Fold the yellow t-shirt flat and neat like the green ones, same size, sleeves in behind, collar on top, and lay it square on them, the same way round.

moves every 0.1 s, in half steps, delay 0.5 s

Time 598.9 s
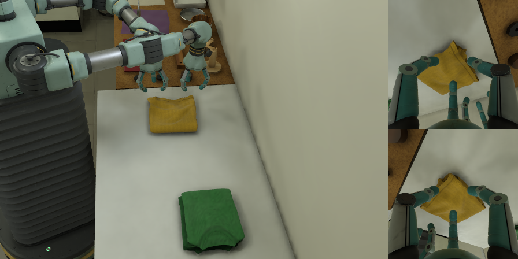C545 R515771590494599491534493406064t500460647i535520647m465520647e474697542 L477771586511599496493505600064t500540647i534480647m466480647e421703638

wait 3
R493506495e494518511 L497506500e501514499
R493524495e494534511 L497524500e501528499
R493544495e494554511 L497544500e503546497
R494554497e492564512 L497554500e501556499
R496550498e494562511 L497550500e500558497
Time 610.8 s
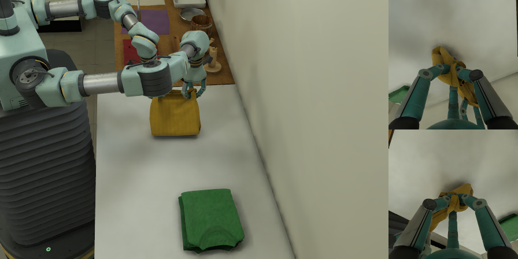C545 R516756558502600505534504406006t500495647i508509648m486507644e483687492 L481756556515599501493501600007t500504647i509490647m484492643e430696612

R499480496503500497500 L496480496
R500486497 L496486498
L497492500
R497496500
hold
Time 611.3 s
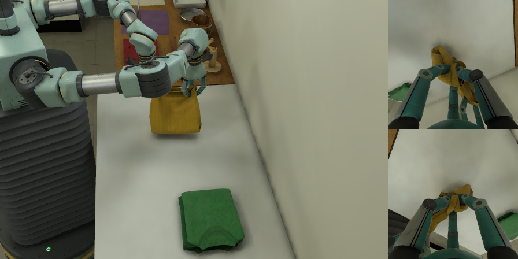C545 R516751556505600508534506406006t500495647i508509648m486507644e482685489 L481751554517598502493499600007t500504647i509490647m484492643e430693610

hold
hold
hold
R499492501 L496492501
R499480501e503488506 L496480501e501486499
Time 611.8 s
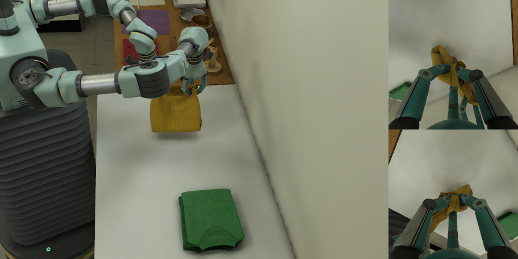C545 R516750556505600508534506406006t500495647i508509648m486507644e482684488 L481750554518598503493499600007t500504647i508490647m484492643e430692609

R499460501e503468506 L496460501e501468499
R496444501e501450504 L496444501e501450499
R496438501e501446504 L494440500e501448499
R496444501e501450504 L496444501e501450499
R497454500e503460506 L496456501e501460499
Re503478506 L496474501
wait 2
